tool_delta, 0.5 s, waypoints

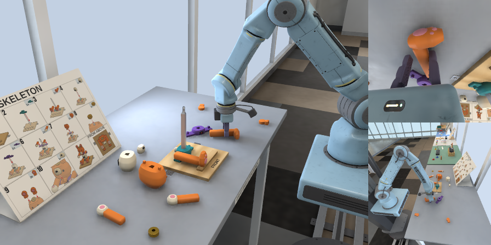R 152 579 1091, 5 100 0, -1 0 -100, 36. Camera 599, 0 44 90, 100 0 0

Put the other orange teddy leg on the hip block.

R503506459505500491500
